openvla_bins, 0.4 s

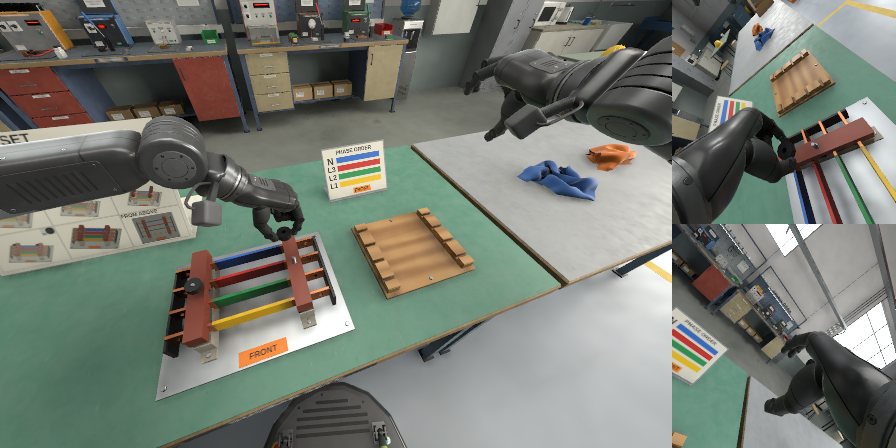R 267 -206 407, 6 5 100, -28 -96 6, 79, tips 15 0 125, 24 94 125, 7 94 125, -10 40 66, -22 39 59. L -104 18 449, -1 67 74, -90 32 -30, 13, tips 15 -27 124, 16 -66 125, 7 -45 63, -10 -43 56, -22 -42 51. Base. Camera 481, 0 -68 -74

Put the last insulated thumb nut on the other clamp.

128 128 128 128 128 128 209 128 128 128 128 128 128 128 128 128 128 128 128 128 128 128 141 152 126 128 142 142 0 128 128 128 128 128 128 128 128 128 128 128 128 128 128 128 128 128 128
